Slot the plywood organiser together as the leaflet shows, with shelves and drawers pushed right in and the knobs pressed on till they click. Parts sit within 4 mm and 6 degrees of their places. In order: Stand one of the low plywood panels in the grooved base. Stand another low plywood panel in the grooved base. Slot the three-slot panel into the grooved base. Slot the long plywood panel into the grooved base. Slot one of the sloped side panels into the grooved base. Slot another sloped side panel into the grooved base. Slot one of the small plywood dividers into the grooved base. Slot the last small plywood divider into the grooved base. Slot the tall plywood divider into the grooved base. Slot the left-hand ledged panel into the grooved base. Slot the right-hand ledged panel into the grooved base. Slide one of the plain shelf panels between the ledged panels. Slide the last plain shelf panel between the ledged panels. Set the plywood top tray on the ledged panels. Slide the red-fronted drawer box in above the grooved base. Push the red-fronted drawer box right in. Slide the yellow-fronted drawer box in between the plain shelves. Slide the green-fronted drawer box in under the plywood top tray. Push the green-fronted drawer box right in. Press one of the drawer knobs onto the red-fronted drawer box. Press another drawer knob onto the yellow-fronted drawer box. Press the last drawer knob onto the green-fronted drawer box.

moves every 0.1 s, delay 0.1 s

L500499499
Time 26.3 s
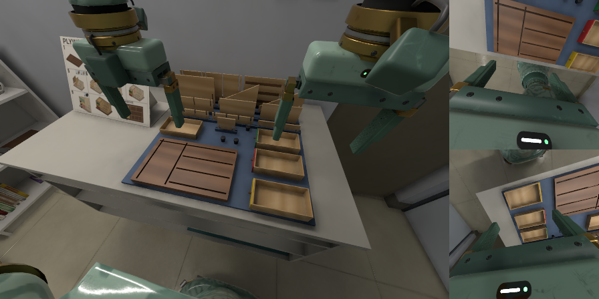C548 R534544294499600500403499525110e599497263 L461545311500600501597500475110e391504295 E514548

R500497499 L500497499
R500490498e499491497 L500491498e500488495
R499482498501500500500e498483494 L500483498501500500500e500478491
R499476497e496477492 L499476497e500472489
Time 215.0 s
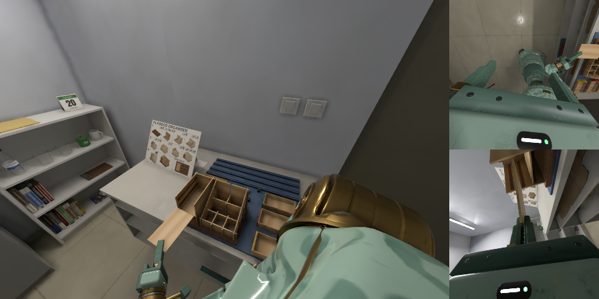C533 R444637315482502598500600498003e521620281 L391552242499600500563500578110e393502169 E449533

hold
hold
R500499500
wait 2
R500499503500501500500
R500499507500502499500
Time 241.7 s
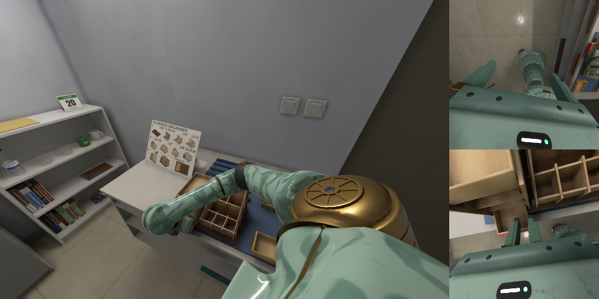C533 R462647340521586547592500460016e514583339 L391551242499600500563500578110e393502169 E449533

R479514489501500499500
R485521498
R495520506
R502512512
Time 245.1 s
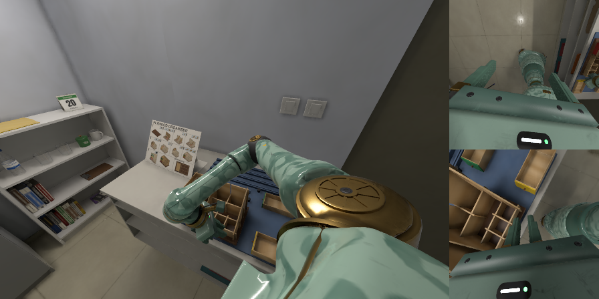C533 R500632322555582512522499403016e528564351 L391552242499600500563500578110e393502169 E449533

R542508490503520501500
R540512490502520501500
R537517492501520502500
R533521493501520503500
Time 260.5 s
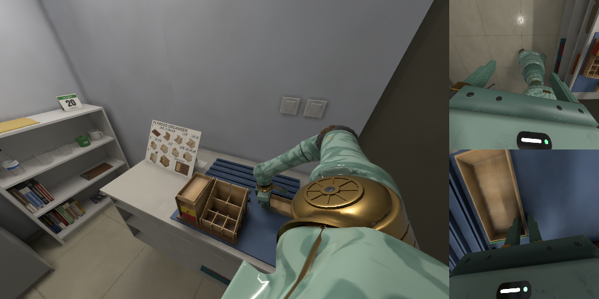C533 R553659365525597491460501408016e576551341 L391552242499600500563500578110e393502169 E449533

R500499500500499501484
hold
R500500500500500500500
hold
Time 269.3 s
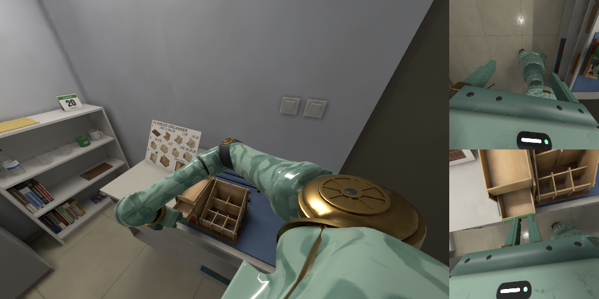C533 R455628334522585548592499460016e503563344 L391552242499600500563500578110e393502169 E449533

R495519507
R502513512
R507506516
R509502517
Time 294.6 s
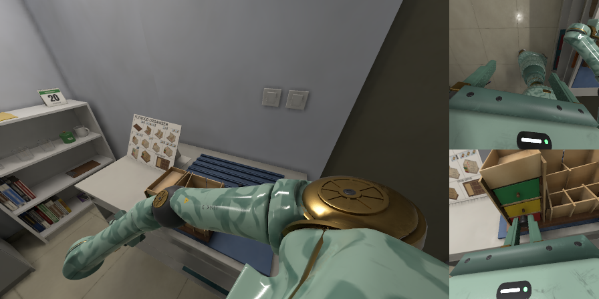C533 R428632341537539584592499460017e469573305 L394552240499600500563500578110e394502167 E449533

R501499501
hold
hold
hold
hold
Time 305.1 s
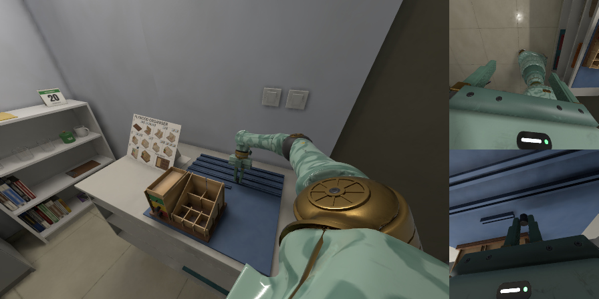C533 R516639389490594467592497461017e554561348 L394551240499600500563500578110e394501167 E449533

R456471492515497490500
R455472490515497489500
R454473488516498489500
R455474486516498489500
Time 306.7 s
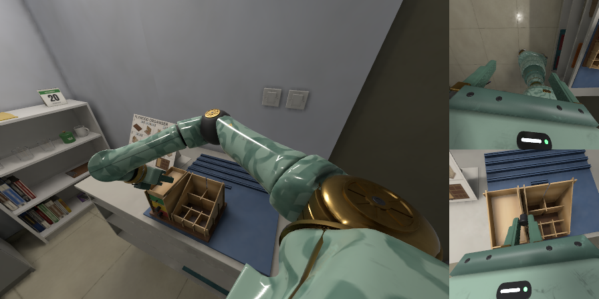C533 R446601355539574555590482460017e489540339 L394551240499600500563500578110e394501167 E449533

R473530470520498499500
R475536479519497500500
R478538489517497501500
R484536498515497501500
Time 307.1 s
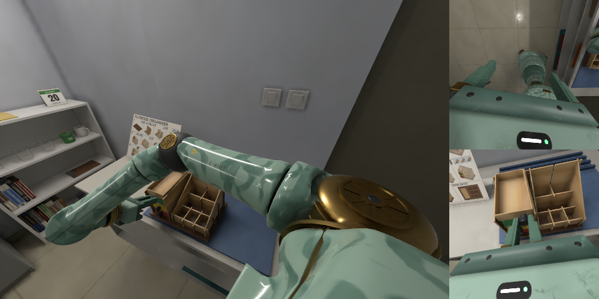C533 R433611341540554574591491459017e470549319 L394551240499600500563500578110e394501167 E449533

R493525507510498501500
R501512512505499501500
R504504510501499500500
hold
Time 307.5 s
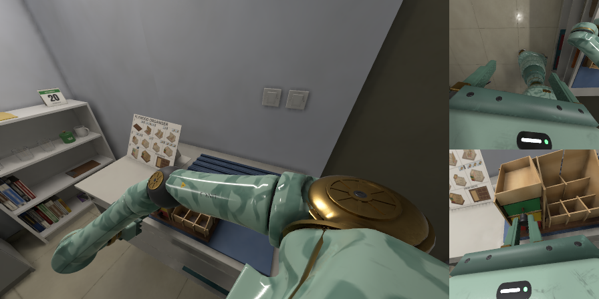C533 R428623341537539584592500460017e467562310 L394551240499600500563500578110e394501167 E449533

hold
hold
hold
hold
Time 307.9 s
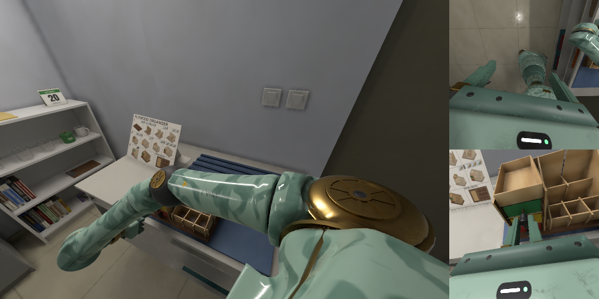C533 R429623342536539585592499461017e468562310 L394551240499600500563500578110e394501167 E449533

R502499504
R504499507501501500500
R504499508
R503499506
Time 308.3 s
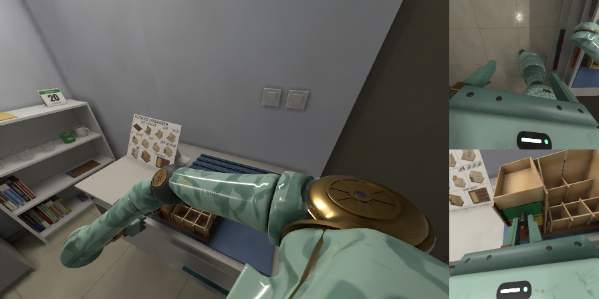C533 R430623344537538585592499460017e468562311 L394551240499600500563500578110e394501167 E449533

R502499503
hold
hold
hold
R501500502
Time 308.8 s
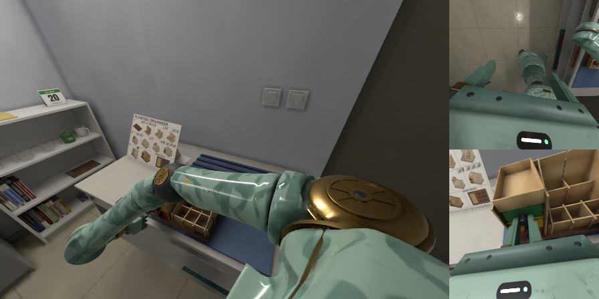C533 R430623346537538585592499460017e469562312 L394551240499600500563500578110e394501167 E449533

R502501504
R503502505
R503503505499500501500
R503504506497500501500
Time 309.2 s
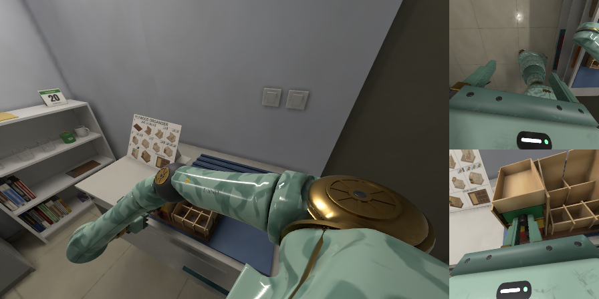C533 R430623347537538585592499460017e469562313 L394551240499600500563500578110e394502168 E449533

R503503506496500502500
hold
hold
R503504505499501500500
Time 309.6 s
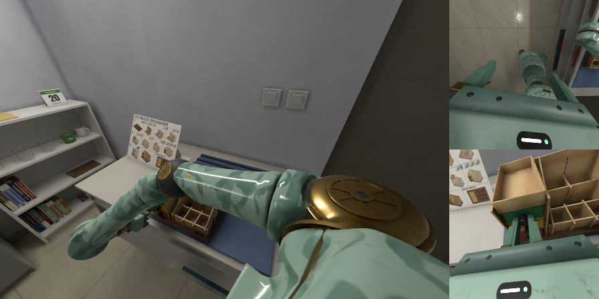C533 R430623347536541584592500461017e470561315 L394552240499600500563500578110e394502168 E449533

hold
hold
R502502503
R501500500
R500500497
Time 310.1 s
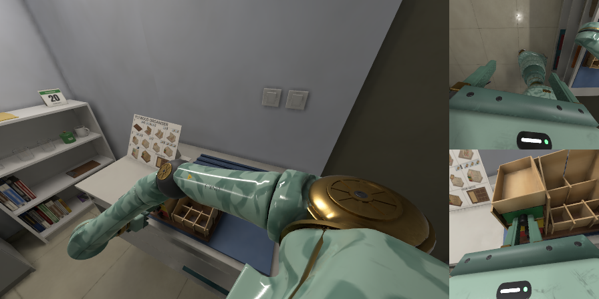C533 R430623347536541583592500460017e470561315 L394552240499600500563500578110e394502168 E449533

R499499494
R499499494
hold
hold
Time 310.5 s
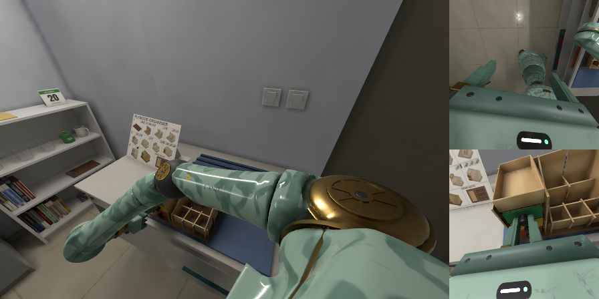C533 R430623345536542583592499460017e469561314 L394551240499600500563500578110e394501167 E449533

hold
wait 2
R501500501
R502500503
R503499504
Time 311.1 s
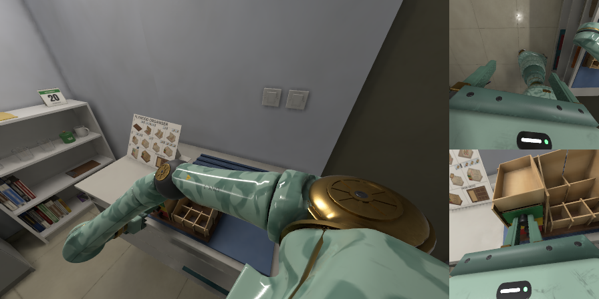C533 R430623345536542583592499460017e469561314 L394551240499600500563500578110e394501167 E449533

R503499504
R502500503
hold
hold
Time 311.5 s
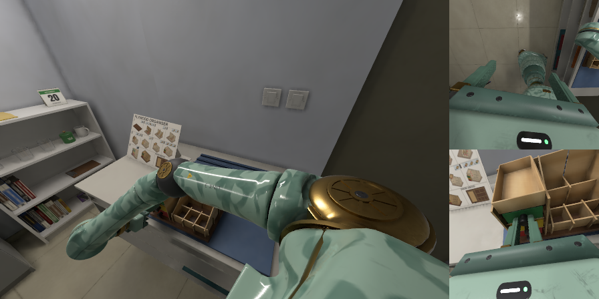C533 R430623346536542583592499460017e470561315 L394551240499600500563500578110e394501167 E449533

hold
R501499501500500500515
hold
hold
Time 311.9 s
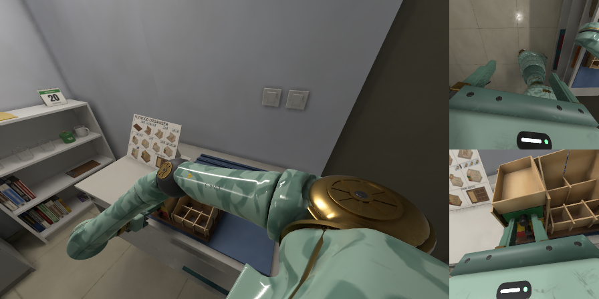C533 R431623347536542583592499460032e470561315 L394551240499600500563500578110e394501167 E449533

R500500499
hold
hold
hold
R498496493
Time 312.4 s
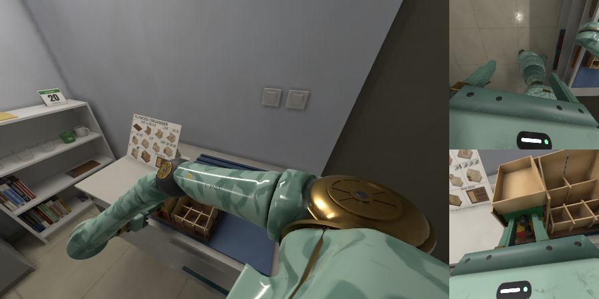C533 R430623347536542583592499460032e470561315 L394551240499600500563500578110e394501167 E449533

R495490485
R492480476
R491472470
R491467466
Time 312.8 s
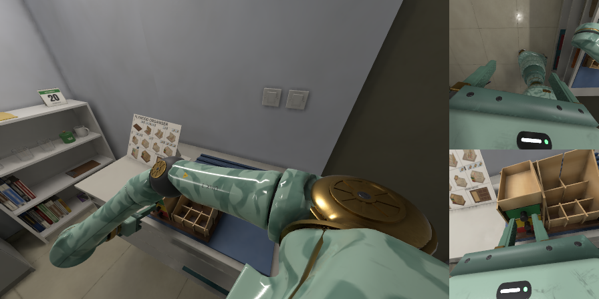C533 R428618339536542583592500461032e468558313 L394551240499600500563500578110e394501167 E449533

R492468467
R494474474
R496481482
R498490491
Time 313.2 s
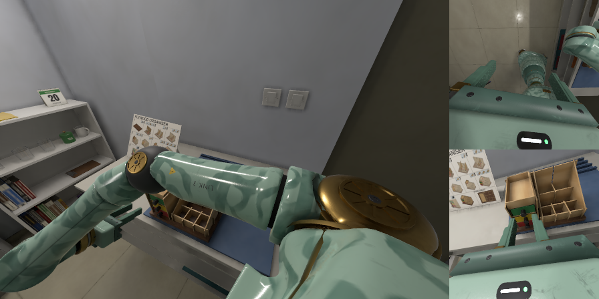C533 R424606328536542583592500461032e463547306 L394551240499600500563500578110e394501167 E449533

hold
R501500500
hold
hold
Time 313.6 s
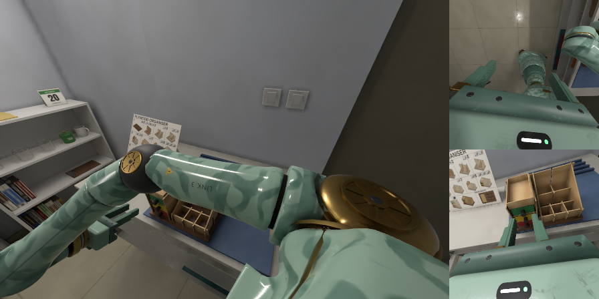C533 R424604326536542583592500460032e462544304 L394551240499600500563500578110e394501167 E449533

hold
hold
hold
hold
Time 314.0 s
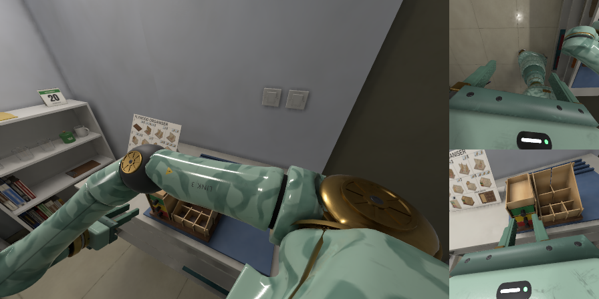C533 R424604326536542583592500460032e462544304 L394551240499600500563500578110e394501167 E449533

hold
hold
hold
hold
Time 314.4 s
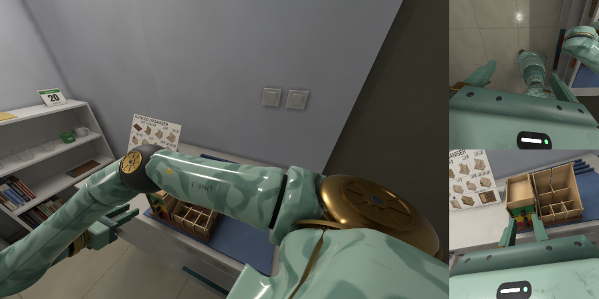C533 R424604326536542583592500460032e462544304 L394551240499600500563500578110e394501167 E449533

done
